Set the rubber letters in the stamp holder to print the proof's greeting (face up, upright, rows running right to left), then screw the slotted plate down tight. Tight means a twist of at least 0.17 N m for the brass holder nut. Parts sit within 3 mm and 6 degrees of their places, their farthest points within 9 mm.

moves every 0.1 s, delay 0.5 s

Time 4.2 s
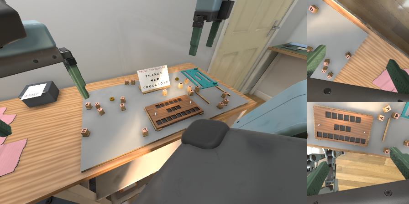C542 R541531351500600500569500572110e603489308 L454537287500600501431501428110e415499222 E454542

hold
E510501
E534503
E567507
E599510
E621512
E627513
E615511
E587509
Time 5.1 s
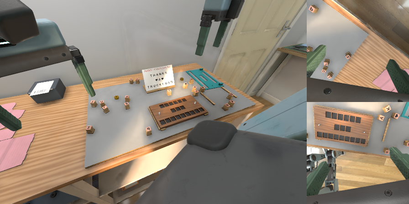C543 R549531348501600500574500567110e609489301 L458537290500600501426501433110e415498228 E458543

E551505
hold
hold
hold
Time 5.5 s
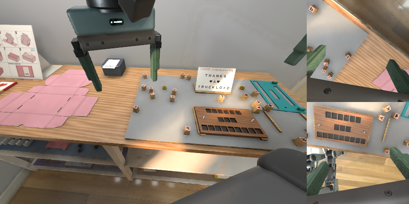C546 R599530312501600500597500524110e629488242 L491536304501600501403501476110e424497270 E486546

hold
hold
hold
B500499499
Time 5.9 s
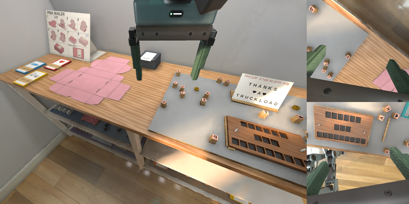C547 R615529287500600500600500501110e628488212 L509535304501600501400501499110e435497287 E500547

B501496494
B504491485
B506485475
B507480466
B509475458
B510471451
B511467446
